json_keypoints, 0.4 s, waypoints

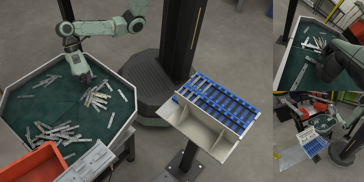R 495 115 10, 0 4 -100, 5 100 4, 0, tips 22 42 129, 25 69 131, 8 54 76, -13 52 67. Base. Camera 620 923 1010, -26 -52 -81, -89 45 -1
{"arm": {"points": [494.5, 110.9, 130.1, 494.5, 105.3, 9.8, 495.4, 125.2, 10.6], "thumb": [22.2, 42.4, 129.0], "index": [24.6, 68.5, 130.7], "middle": [8.4, 54.2, 76.0], "ring": [-13.4, 52.2, 67.1]}, "base": [0.0, 0.0, 0.000]}

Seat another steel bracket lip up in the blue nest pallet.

{"arm": {"points": [494.9, 110.8, 117.3, 495.1, 105.1, -3.0, 496.0, 125.0, -2.3], "thumb": [22.2, 44.5, 127.8], "index": [24.6, 66.7, 129.8], "middle": [8.5, 53.4, 76.6], "ring": [-13.3, 52.3, 67.1]}}
